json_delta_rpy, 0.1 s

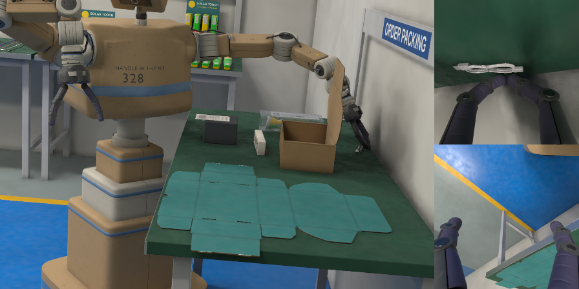R 330 -374 912, 20 0 -98, 0 100 0, 126, tips 0 -74 146, 0 74 147. L 565 604 797, 61 11 -79, -35 92 -15, 2, tips 0 9 146, 0 -9 147. Base. Camera 1968 -1190 1347, -75 61 -26, 61 79 8

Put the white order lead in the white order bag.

{"right": {"position": {"x": 0.3, "y": -0.1, "z": -0.2}}, "left": {"position": {"x": -1.0, "y": -0.4, "z": 1.2}, "grip": 0.05, "thumb": {"thumb_x": 0.0, "thumb_y": 1.0, "thumb_z": -0.4}}}
